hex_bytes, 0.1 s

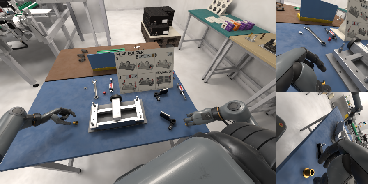R 310 597 274, -6 93 37, -99 0 -17, 32, tips 17 22 123, 26 71 125, 6 71 125, -13 40 66. L -398 602 288, 76 64 -15, -5 -16 -99, 20, tips 17 -21 124, 26 -71 125, 6 -44 75, -13 -40 67. Base. Head -27 50. Camera 657, 0 77 64, 100 0 0

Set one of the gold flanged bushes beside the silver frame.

800800800800800800A8F8008008008008008008008008008008008007DC7F98207EC8037EDCB8800800800800800800800800800800800800800800800800800
